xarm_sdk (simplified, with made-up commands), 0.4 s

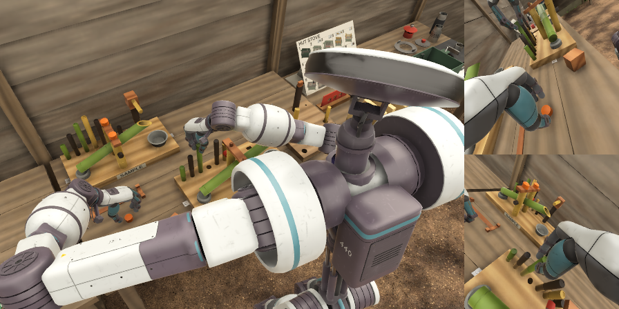R 586 176 972, 1 -1 -100, 90 44 1, 11, tips 22 40 153, 30 70 155, 5 73 155. L 497 500 831, 0 -1 -100, -42 91 -1, 47, tips 22 -24 153, 30 -91 155, 6 -92 154. Base. Camera -297 423 1985, 60 -26 -76, -39 -92 1
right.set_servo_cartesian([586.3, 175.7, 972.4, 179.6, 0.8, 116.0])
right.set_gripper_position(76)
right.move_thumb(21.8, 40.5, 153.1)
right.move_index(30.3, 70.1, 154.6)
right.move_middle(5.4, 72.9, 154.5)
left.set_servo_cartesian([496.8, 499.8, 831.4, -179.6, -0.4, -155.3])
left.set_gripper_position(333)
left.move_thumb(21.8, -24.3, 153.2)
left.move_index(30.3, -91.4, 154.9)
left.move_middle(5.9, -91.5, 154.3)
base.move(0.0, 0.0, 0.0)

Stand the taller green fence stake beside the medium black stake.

right.set_servo_cartesian([586.2, 175.6, 967.7, 179.5, 0.8, 116.0])
right.set_gripper_position(0)
right.move_thumb(24.1, 54.5, 149.1)
right.move_index(29.6, 61.6, 151.5)
right.move_middle(5.9, 67.3, 152.3)
left.set_servo_cartesian([496.9, 499.9, 823.7, -179.6, -0.4, -155.3])
left.move_thumb(21.9, -24.1, 153.3)
left.move_middle(5.9, -91.0, 154.1)
